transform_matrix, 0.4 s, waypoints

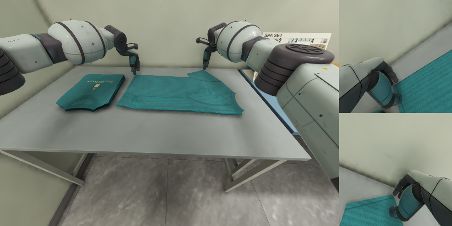R 1123 -232 859, -1 0 -100, 98 -22 -1, 37, tips 21 30 153, 30 87 155, 6 87 154. L 1027 273 858, 0 0 -100, -100 5 0, 35, tips 21 -30 153, 30 -86 155, 6 -85 154. Base. Head 2 46. Camera 260 4 1223, 70 3 -72, 4 -100 0
right matrix: 0.219 0.976 -0.005 1.123 0.976 -0.219 0.003 -0.232 0.002 -0.006 -1.000 0.859; gripper: 0.037; thumb: 0.021 0.030 0.153; index: 0.030 0.087 0.155; middle: 0.006 0.087 0.154
left matrix: -0.054 -0.999 -0.003 1.027 -0.999 0.055 -0.003 0.273 0.003 0.003 -1.000 0.858; gripper: 0.035; thumb: 0.021 -0.030 0.153; index: 0.030 -0.086 0.155; middle: 0.006 -0.085 0.154
base: 0.000 0.000 0.000
head: 0.039 0.800

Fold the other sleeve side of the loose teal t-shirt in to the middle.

right matrix: 0.217 0.976 0.005 1.124 0.976 -0.217 -0.008 -0.229 -0.007 0.007 -1.000 0.823; thumb: 0.022 0.029 0.153; middle: 0.006 0.086 0.154
left matrix: -0.046 -0.999 -0.003 1.031 -0.999 0.046 -0.002 0.273 0.002 0.003 -1.000 0.822; gripper: 0.036; thumb: 0.022 -0.030 0.153; index: 0.030 -0.087 0.154; middle: 0.006 -0.086 0.155
